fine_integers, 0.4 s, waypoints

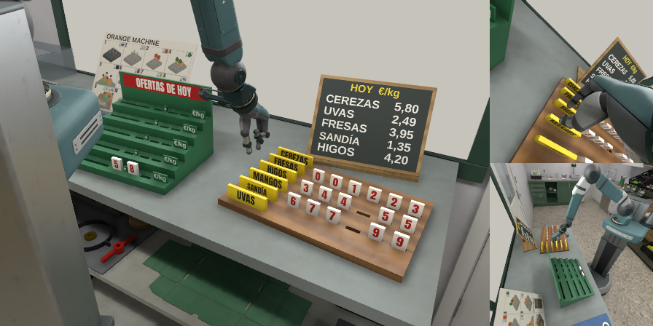R 436 -360 117, -8 -1 -100, 76 -65 -6, 10, tips 15 29 125, 15 65 126, 6 43 74. Base. Camera -441 -326 567, 87 -1 -49, 0 -100 2
43601,-35969,11743,-28213,-13109,1193,998,1527,2899,12461,1503,6464,12564,622,4329,7393,0,0,0

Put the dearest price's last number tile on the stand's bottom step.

43322,-51794,9592,-27261,-13429,3412,982,1491,2907,12461,1484,6455,12559,661,4327,7399,-10,0,2
